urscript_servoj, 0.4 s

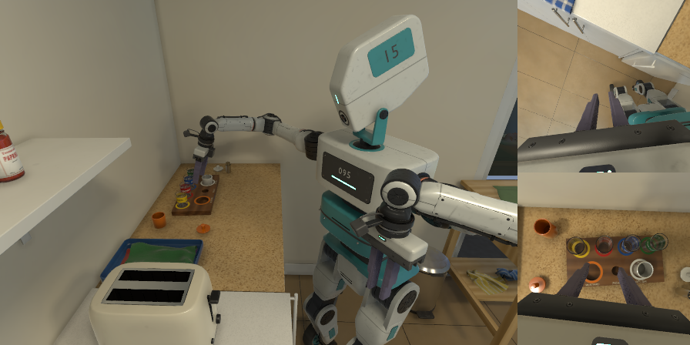R joints 80 91 -70 93 79 -87 42, 419 -608 129, 22 -19 -96, -65 -76 0, 69. L joints 145 68 -118 134 -60 95 -119, 289 269 198, 0 0 -100, -1 -100 0, 24. Torso joints 395. Base. Camera 741 542 729, -43 -78 -45, -87 49 -3
servoj([1.3952, 1.5881, -1.2226, 1.6272, 1.3827, -1.5212, 0.7295]) # right
rq_move(118) # right
servoj([2.5274, 1.1935, -2.0559, 2.3327, -1.0503, 1.6576, -2.0722]) # left
rq_move(207) # left
set_torso([0.395])
set_base([0.000, 0.000, 0.0000])

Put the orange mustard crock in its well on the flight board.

servoj([1.3844, 1.4714, -1.2062, 1.6630, 1.3292, -1.5063, 0.7862]) # right
servoj([2.5278, 1.1943, -2.0557, 2.3333, -1.0499, 1.6577, -2.0720]) # left
set_base([0.000, 0.000, 0.0004])
